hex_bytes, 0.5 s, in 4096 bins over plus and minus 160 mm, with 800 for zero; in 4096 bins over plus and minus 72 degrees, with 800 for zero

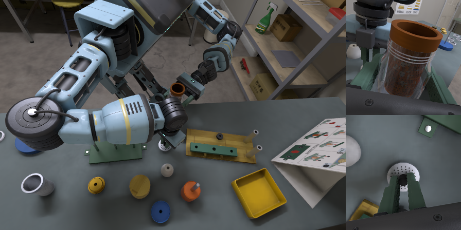R 49 609 273, -1 100 0, -71 -1 71, 14. L 68 512 406, -68 15 -72, -72 0 69, 66. Base. Camera 638, 11 83 55, 99 -13 0

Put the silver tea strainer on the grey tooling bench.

80080181C800800800E6F8008008008008008007EF800800800
